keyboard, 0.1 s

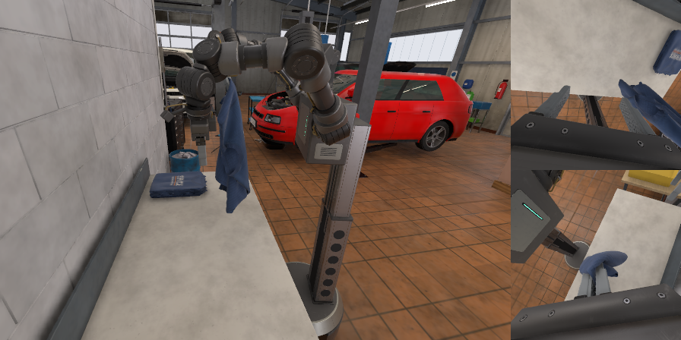R -107 96 1099, 37 86 -37, -67 -3 -74, 4. L -150 252 690, -1 97 24, -20 -24 95, 91. Base. Camera 805, 2 40 91, 100 -4 0

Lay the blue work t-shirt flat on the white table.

R> w5 q2 x4
